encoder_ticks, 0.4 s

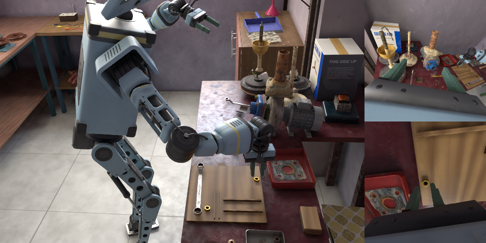R joints 47 58 -37 85 63 -85 -64, 454 -474 810, 0 1 -100, -98 20 0, 27. L joints 65 55 -28 130 -110 57 14, 491 166 1180, 64 -67 -39, -72 -69 0, 90. Torso joints 473. Base. Camera -49 -1456 1773, 18 82 -55, 97 -25 -6
2583,2709,1630,3018,2768,1079,1317,27,2787,2672,1727,3522,801,2701,2211,90,473,0,0,2048

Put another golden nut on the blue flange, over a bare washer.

2577,2702,1627,3004,2762,1091,1318,27,2787,2672,1726,3522,801,2701,2210,90,473,0,0,2048
